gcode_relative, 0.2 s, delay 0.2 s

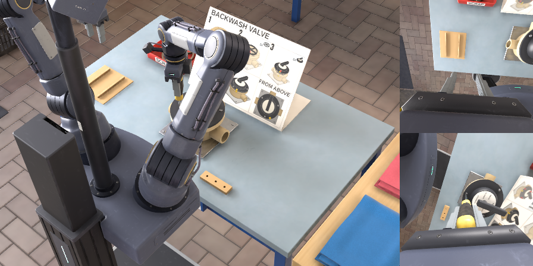R 337 25 255, -1 0 -100, 88 47 -1, 29. L 325 376 307, 0 0 -100, 0 -100 0, 46. Base. Camera -645 -980 1540, 50 47 -73, 65 -76 -5

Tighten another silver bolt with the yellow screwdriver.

T1 G91 G1 X-1.3 Y0.8 Z0.0 A0.0 B0.2 C-25.7 S0.0
